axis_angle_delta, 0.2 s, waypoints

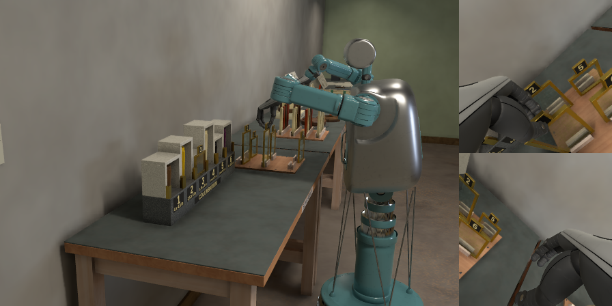R 445 -336 264, 0 0 -100, 100 -1 0, 56, tips 14 11 124, 21 82 126, 4 82 126. L 522 -45 192, 0 0 -100, -100 -2 0, 5, tips 16 -36 125, 21 -57 125, 4 -56 126. Base. Camera -24 2070 612, 31 -92 -25, -94 -33 1

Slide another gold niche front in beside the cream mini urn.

right position: -0.1 0.1 -0.1; rotation: -0.10 -0.56 -0.82 0.4; gripper: 5.7; thumb: 0.0 0.0 0.0; index: 0.0 0.0 0.0; middle: 0.1 0.0 0.0
left position: 0.0 0.0 0.1; gripper: 0.0; thumb: 0.0 0.1 0.0; index: 0.0 0.4 0.0; middle: 0.0 0.0 0.0
base: 0.0 0.0 0.0
